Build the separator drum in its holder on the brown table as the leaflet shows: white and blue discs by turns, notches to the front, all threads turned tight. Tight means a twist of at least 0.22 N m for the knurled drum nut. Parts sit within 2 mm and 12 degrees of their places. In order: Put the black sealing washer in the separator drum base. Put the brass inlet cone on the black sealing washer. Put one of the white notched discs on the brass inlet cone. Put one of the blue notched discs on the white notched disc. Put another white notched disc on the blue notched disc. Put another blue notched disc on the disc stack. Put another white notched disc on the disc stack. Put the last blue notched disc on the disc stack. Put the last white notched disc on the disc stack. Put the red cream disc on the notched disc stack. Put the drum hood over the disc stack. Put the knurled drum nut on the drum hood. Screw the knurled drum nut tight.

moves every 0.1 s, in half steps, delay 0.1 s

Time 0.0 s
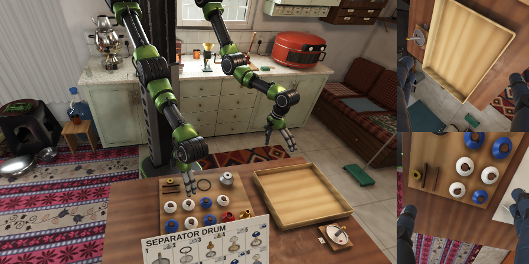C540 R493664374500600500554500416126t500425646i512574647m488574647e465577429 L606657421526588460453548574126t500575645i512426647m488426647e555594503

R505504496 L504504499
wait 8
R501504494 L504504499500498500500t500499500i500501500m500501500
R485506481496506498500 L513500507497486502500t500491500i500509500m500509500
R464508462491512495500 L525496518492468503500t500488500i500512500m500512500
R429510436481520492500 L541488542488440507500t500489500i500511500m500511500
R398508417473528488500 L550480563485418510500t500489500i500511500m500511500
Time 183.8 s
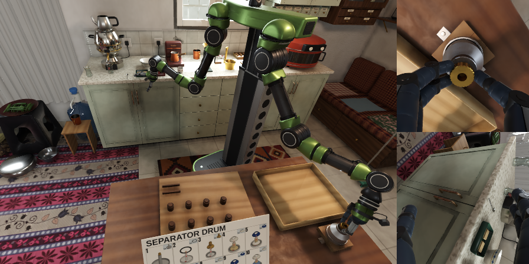C540 R400684621426562527442421520126t500425646i512574647m488574647e508668584 L662695343501600501431501427026t500522645i512479646m488480646e624647428

L500500503500650503500
L500500503500642503500
L498498504500604503500
hold
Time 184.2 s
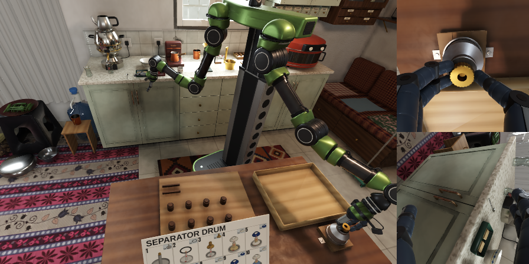C540 R400684621426562527442421520126t500425646i512574647m488574647e508668584 L662695343501600500400501502026t500522645i512479646m488480646e632632416

L500500503501520502500
hold
hold
hold
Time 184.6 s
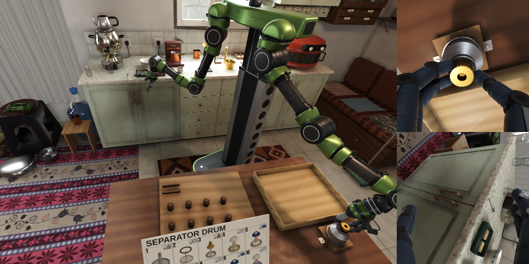C540 R401684621426562527442421520126t500425646i512574647m488574647e507668584 L662695343500600500402500517026t500522645i512479646m488480647e633624412

hold
L500500503500498500500t500496499i500504499m500504499
L500500503500492500500t500501500i500501500m500501500
L501500502500468500500t500502500i500498500m500499500
L501500502500438500500t500503500i500497500m500497500
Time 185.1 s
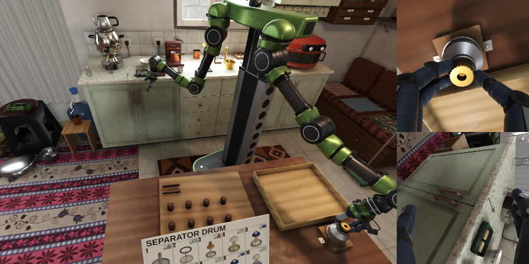C540 R401684621426562527442421520126t500425646i512574647m488574647e508668584 L662695343500600500401500516027t500523645i512479646m488479647e633625412

L501500502500408500500
L501500502500388500500t500501500
L500500500498378501500i500499500m500498500
L500500500498374501500t500501500i500499500m500498500
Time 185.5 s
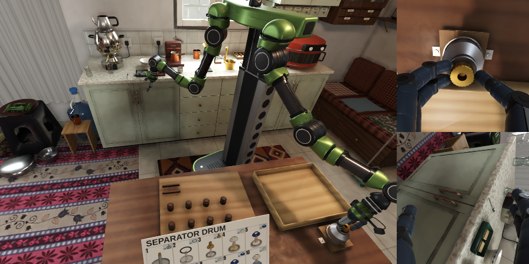C540 R401684621426562527442421520126t500425646i512574647m488574647e508668584 L662695343501600501406501465032t500525645i512476646m488476647e629639421

L500502500498374501500t500501501
L501500502500374500500
L500500503499374498500
L501500502499374498500
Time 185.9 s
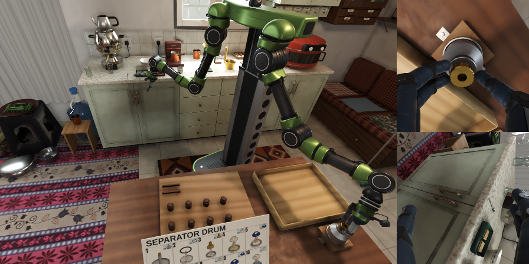C540 R401684621426562527442421520126t500425646i512574647m488574647e508668584 L663695343500600501453501412034t500526646i512475646m488475647e622650430

L500502503499374498500
L501500502499380498500
L500500500499414498500
L502500499499452498500
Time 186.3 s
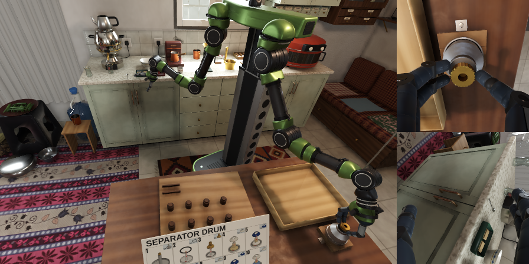C540 R400684621426562527442421520126t500425646i512574647m488574647e508668584 L663695343499600501521501402034t500526646i512475646m488475647e616655433

hold
hold
hold
hold
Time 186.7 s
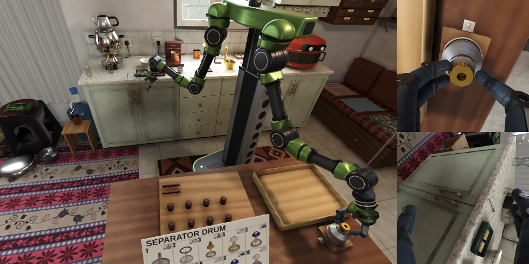C540 R400684621426562527442421520126t500425646i512574647m488574647e508668584 L663695343500600501534501406034t500526646i512475646m488475647e615655433

L500500503499502498500t500494500i500505500m500506500
L500500503499506498500
L501500502498514501500t500494500
L501502502498526501500t500498499i500501500m500501499
L501502502500550500500t500495498i500503499m500503499
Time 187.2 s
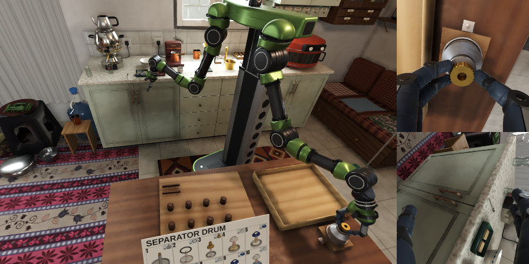C540 R400684621426562527442421520126t500425646i512574647m488574647e508668584 L663695343500600500531500405028t500523646i512478647m488478647e615655433

L500502503500574500500t500491497i500506498m500506498
L500502503500606500500t500489497i500508498m500508498
L500500503501628502500t500489497
L500500503498642501500
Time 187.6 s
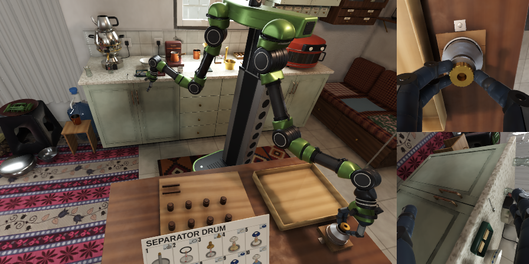C540 R400684621426562527442421520126t500425646i512574647m488574647e508668584 L662695343501600501496501400026t500522645i512478646m488479647e618653433

L501500502498648501500
L501500502500650503500i500507498
L501500502500650503500
L500500503501650502500
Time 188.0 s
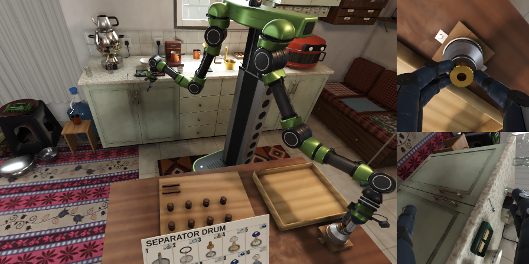C540 R400684622426562527442421520126t500425646i512574647m488574647e508668584 L662695343501600500424501435026t500522645i512479646m488479647e626644425

L500500503500642503500
L498500504501604502500
hold
hold
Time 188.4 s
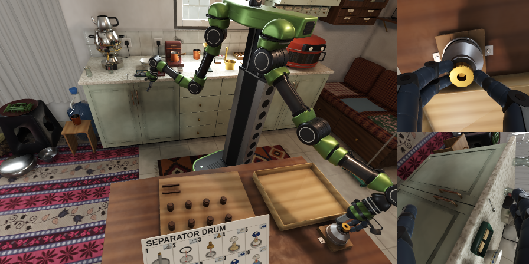C540 R400684621426562527442421520126t500425646i512574647m488574647e508668584 L662695343500600499400501508026t500522645i512479646m488479647e633627413

hold
L500500503501502502500
hold
L501500502
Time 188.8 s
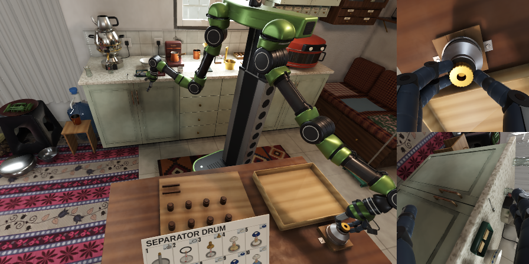C540 R401684621426562527442421520126t500425646i512574647m488574647e508668584 L662695343500600500402500517026t500521645i512478646m488479647e633625412

L501500502500500500500
hold
L501500502500498500500t500495499i500504499m500504499
L501500502500496500500t500499500i500500501m500501500
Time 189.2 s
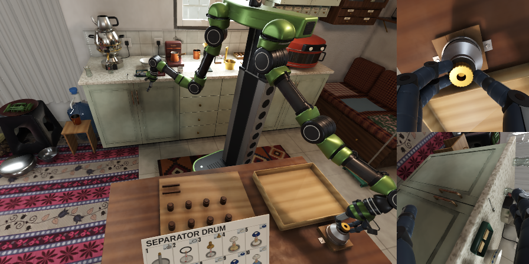C540 R401684621426562527442421520126t500425646i512574647m488574647e508668584 L662695343500600500402500518026t500521645i512478646m488479647e633624411

L501500502500480500500t500501500i500498500m500499500
L503500500499454498500t500503500i500497500m500497500
L503500500499422498500t500503500i500496500m500496500
L503500500499398498500i500498500m500497500
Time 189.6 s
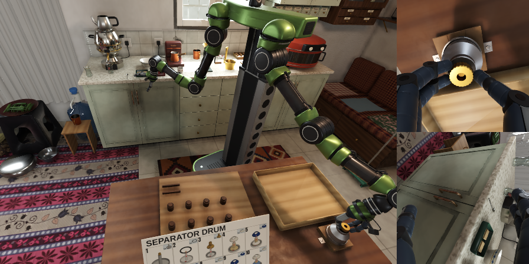C540 R401684621426562527442421520126t500425646i512574647m488574647e508668584 L662695343501600500400501503030t500524646i512476647m488476647e632630415

L501500502498382501500
L500500503498376501500
L500500503498374501500
L500500503498374501500t500501500
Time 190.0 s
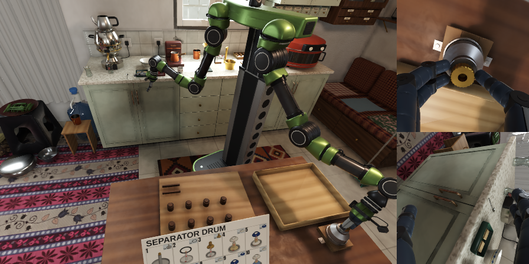C540 R401684621426562527442421520126t500425646i512574647m488574647e508668584 L663695343501600501414501449034t500525646i512474647m488474647e628641423

L501502502498374501500
L501502502497374500500
L500502500497374500500
L500500500499372498500m500501500
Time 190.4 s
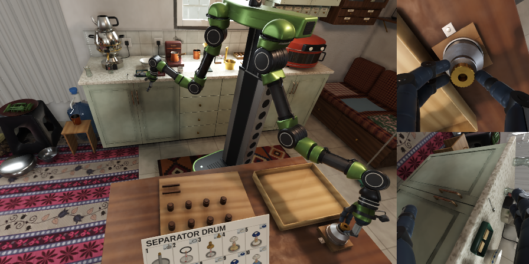C540 R400684621426562527442421520126t500425646i512574647m488574647e508668584 L663695343500600501478501402035t500526646i512474647m488474647e619653432

L500500500497394500500
L500500500499432498500
hold
hold
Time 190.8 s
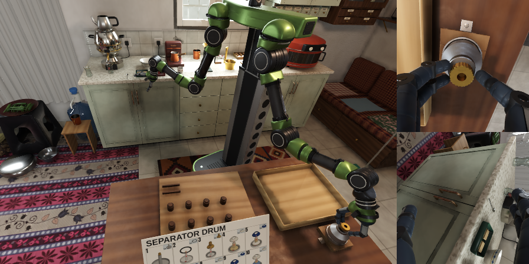C540 R400684621426562527442421520126t500425646i512574647m488574647e508668584 L663695343500600500531500405035t500526646i512474647m488475647e615655433

hold
hold
L501500502500504500500t500495500i500505500m500505500
L501502502500508500500t500494500i500506500m500506500
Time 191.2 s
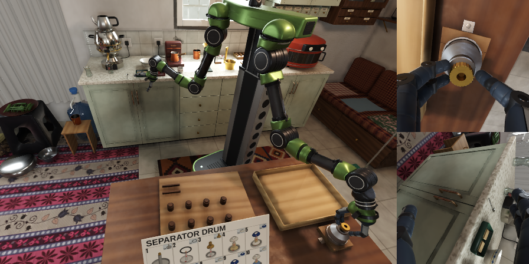C540 R400684621426562527442421520126t500425646i512574647m488574647e508668584 L663695343500600500534500406033t500526646i512475647m488475647e615655433

L502502503500516500500t500494500m500506500
L502502503500526500500t500498499i500501499m500502499
L501502502500548500500t500495498i500504498m500504498
L500502503501574502500t500491497i500506498m500507498
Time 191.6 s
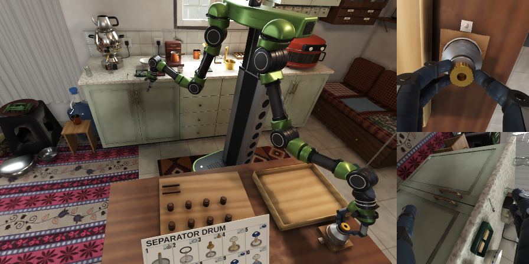C540 R400684622426562527442421520126t500425646i512574647m488574647e508668584 L663695343501600500525500403028t500523646i512478647m488478647e616655433

L500502503501604502500t500491497m500507498
L500500503500628503500t500490497i500506499m500507498
L500500503498642501500m500507498
L500500503498648501500
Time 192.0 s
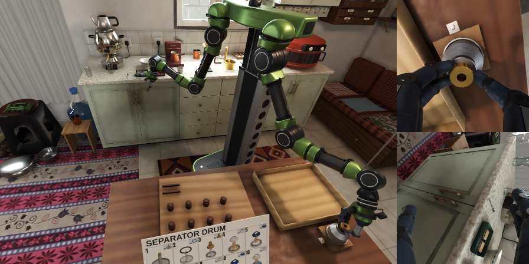C540 R400684621426562527442421520126t500425646i512574647m488574647e508668584 L662695343501600501467501406025t500521645i512479646m488479647e620652431

L500500503498650501500i500506498
L500500503500652503500
L501500504500652503500
L501500504502642503500
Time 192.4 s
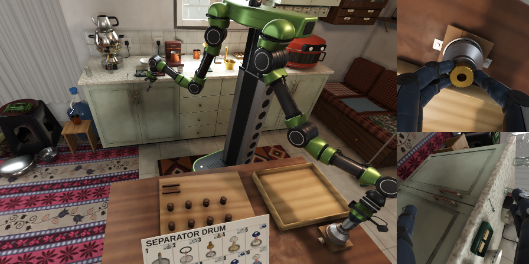C540 R400684621426562527442421520126t500425646i512574647m488574647e508668584 L662695343502600500407501462025t500521645i512480646m488479647e628641422

L498498504502602503500
L498498504502556503500
hold
hold
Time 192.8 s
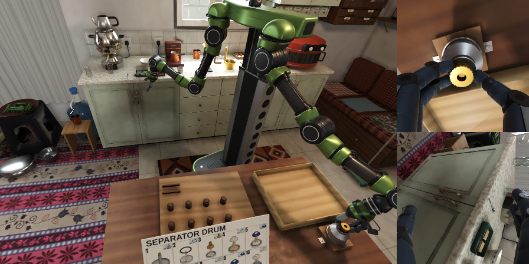C540 R400684621426562527442421520126t500425646i512574647m488574647e508668584 L662695343500600500401500516025t500521645i512480646m488479647e633625412

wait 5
L502498503
hold
hold
Lt500495498i500503499m500504499
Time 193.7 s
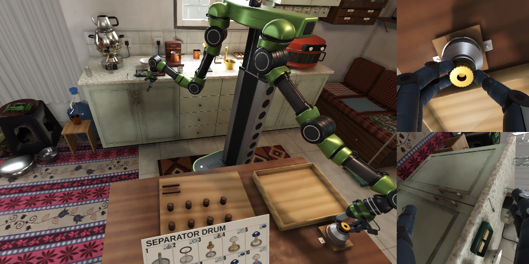C540 R401684621426562527442421520126t500425646i512574647m488574647e508668584 L662695343500600500401500517025t500521645i512480646m488479647e634624411

L501498502499492498500t500501500i500501500m500501500
L501498502499468498500t500502500i500499500m500498500
L501498502500438500500t500502500i500497500m500497500
L501500502500408500500t500503500i500496500m500496500
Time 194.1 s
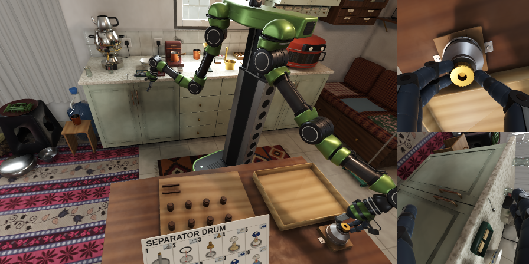C540 R400684621426562527442421520126t500425646i512574647m488574647e508668584 L662695343501600500400501503029t500524646i512478646m488478647e633629414

L501502502498390501500
L501502502498378501500
L501502502498374501500
L500500500498374501500
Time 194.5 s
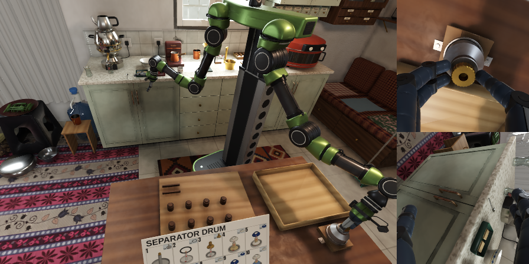C540 R401684621426562527442421520126t500425646i512574647m488574647e508668584 L663695343501600500414501449034t500526646i512475646m488475647e629639421

L498500501498374501500
L498500501497374500500
L501500502499374498500
L501500502499374498500
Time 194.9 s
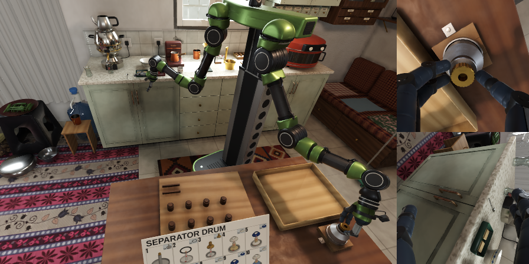C540 R400684621426562527442421520126t500425646i512574647m488574647e508668584 L663695343500600501478501402034t500526646i512475646m488475647e620652432

L501500502497380500500
L500500500497414500500
L502500499497452500500
hold
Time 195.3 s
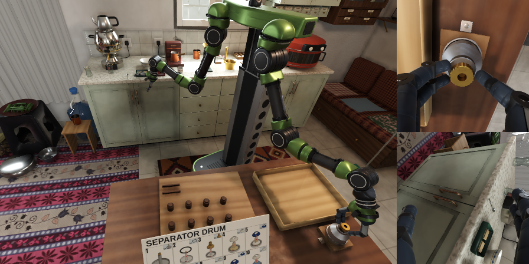C540 R400684621426562527442421520126t500425646i512574647m488574647e508668584 L663695343500600499532500405034t500526646i512475646m488475647e615655434

L501502502
hold
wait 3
L500502503
hold
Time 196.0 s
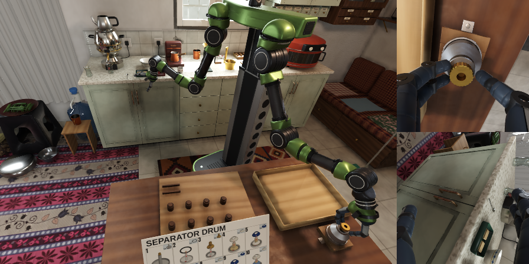C540 R400684621426562527442421520126t500425646i512574647m488574647e508668584 L663695343500600499534499406034t500526646i512475646m488475647e615655434

hold
L500502503502502499500t500495500i500505500m500506500
L500504503502506499500
L501504502500514500500t500495500m500506500
L501502502501524502500t500500499i500505500m500505500
L501502502501548502500t500497499i500502500m500503499
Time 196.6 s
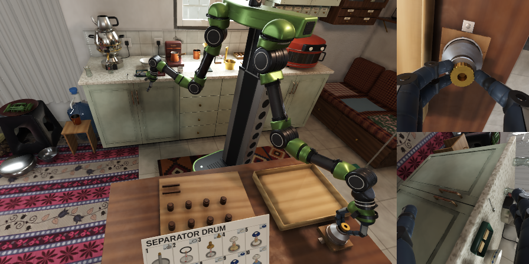C540 R400684621426562527442421520126t500425646i512574647m488574647e508668584 L663695343501600500531500405027t500523646i512479647m488479647e615655434

L500502503501574502500t500493498i500504499m500505498
L501502502500606500500t500489497i500506498m500506497
L501502502498628501500m500507498
L501502502498642501500i500506498
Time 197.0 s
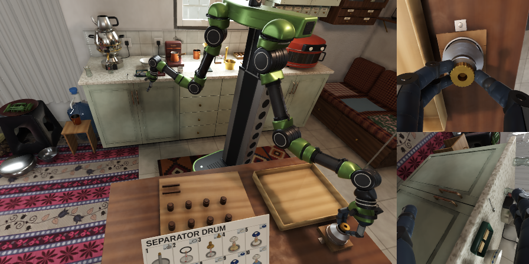C540 R400684621426562527442421520126t500425646i512574647m488574647e508668584 L662695343501600501486501401025t500522645i512480647m488480646e620652431

L500500503500648503500
L500500503500650503500
L500500503500650503500
L500500503500650503500
